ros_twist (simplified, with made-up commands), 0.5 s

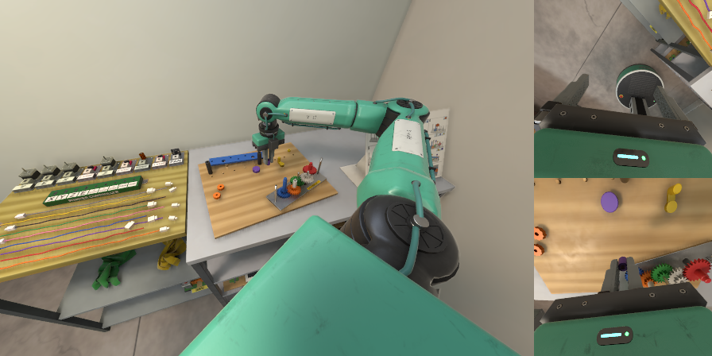R 498 -464 133, 0 0 -100, -27 -96 0, 14. L 534 299 267, 0 0 -100, 0 -100 0, 110. Base. Head -46 44. Camera 112 -60 576, 50 -51 -70, -72 -70 0

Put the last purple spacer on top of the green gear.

right_twist: {linear: {x: -0.190, y: -0.107, z: 0.005}, angular: {x: 0.00, y: 0.00, z: 0.26}}
right_gripper: {position: 0.000}
left_twist: {linear: {x: 0.000, y: -0.001, z: 0.000}, angular: {x: 0.00, y: 0.00, z: 0.00}}
left_gripper: {position: 0.110}
cmd_vel: {linear: {x: 0.000, y: 0.000}, angular: {z: 0.000}}
head: {pan: 0.00, tilt: 0.00}
